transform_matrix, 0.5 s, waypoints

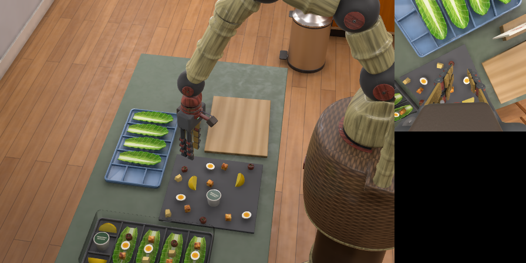R 569 62 955, 1 -1 -100, -21 -98 1, 39. Base. Camera 47 1314 2316, 27 -67 -69, -93 -37 -1
matrix: 0.977 -0.212 0.008 0.569 -0.212 -0.977 -0.012 0.062 0.010 0.011 -1.000 0.955; gripper: 0.039
base: 0.000 0.000 0.000

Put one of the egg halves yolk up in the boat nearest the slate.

matrix: 0.886 -0.465 -0.004 0.394 -0.465 -0.886 -0.002 0.167 -0.003 0.004 -1.000 0.955
